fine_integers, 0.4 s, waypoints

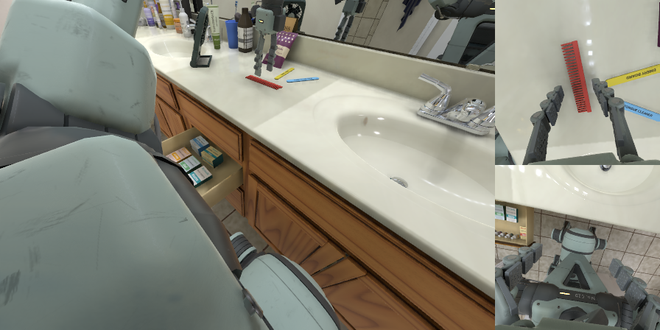R 329 46 1092, 0 0 -100, 0 -100 0, 116. L 614 523 869, -1 7 -100, 100 8 0, 55. Head 48 49. Camera 120 59 1091, 44 49 -75, 75 -66 0
32947,4597,109172,-31400,-50,-21,11599,61366,52261,86886,-20871,-22711,-734,5543,8462,8500

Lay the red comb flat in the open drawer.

32932,4591,109180,-31399,-49,-26,11600,61434,52084,84181,-20121,-22072,-2050,5543,8467,8506
